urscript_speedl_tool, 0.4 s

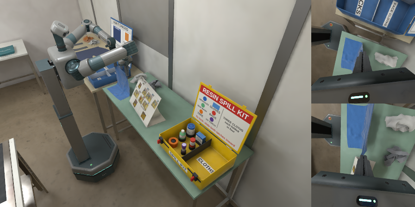R -312 983 1683, 0 100 -1, 83 1 56, 3. L -462 991 1902, 0 100 0, 47 0 88, 3. Base. Camera 2094, -2 63 78, 100 4 0

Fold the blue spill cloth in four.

speedl(in_tool([0.001, 0.065, 0.058, 0.00, 0.00, 0.00]), a=5) # right
rq_move(246) # right
speedl(in_tool([-0.032, 0.057, 0.058, 0.01, 0.00, -0.12]), a=5) # left
rq_move(255) # left
set_base([0.000, 0.000, 0.000])
